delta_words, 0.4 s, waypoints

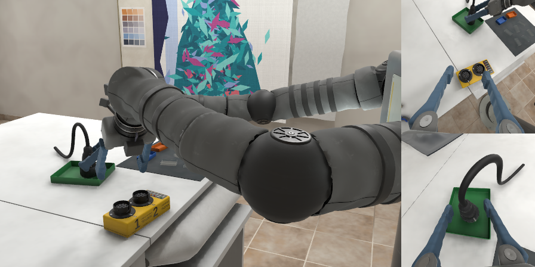R -340 432 1127, -75 66 -6, -9 0 100, 80. L -173 328 805, -27 78 57, 91 0 42, 75. Camera 487, 0 30 95, 100 1 0

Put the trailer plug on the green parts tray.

R right 49 up 49 away 4 L right 0
